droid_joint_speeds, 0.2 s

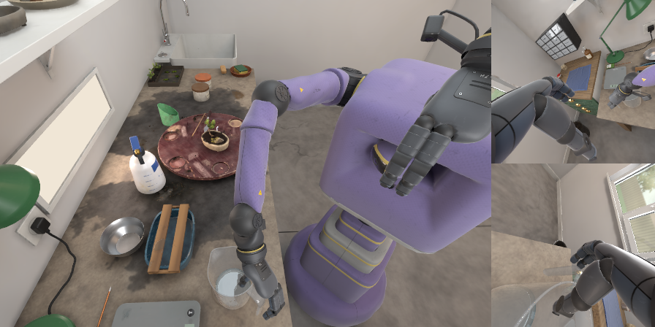R joints 111 15 -140 68 -14 24 86, 640 -107 119, 39 -6 -92, 3 100 -5, 70, tips 17 -3 105, 26 83 106, 7 83 106. L joints 122 2 -60 75 70 -115 65, 477 -3 524, 0 0 -100, -100 0 0, 83, tips 17 11 104, 26 -92 107, 7 -92 107. Torso joints 348. Camera 792 -12 740, -53 -47 -71, -68 74 1

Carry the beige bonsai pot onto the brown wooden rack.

[0.00, 0.00, 0.00, 0.00, 0.00, 0.00, 0.00, 0.15, 0.000, 0.000, 0.000, 0.000, 0.000, 0.000, 0.000, 0.000, 0.000, 0.00, 0.00, 0.00, 0.00, 0.00, 0.00, 0.00, 0.00, 0.000, 0.000, 0.000, 0.000, 0.000, 0.000, 0.000, 0.000, 0.000, 0.000]
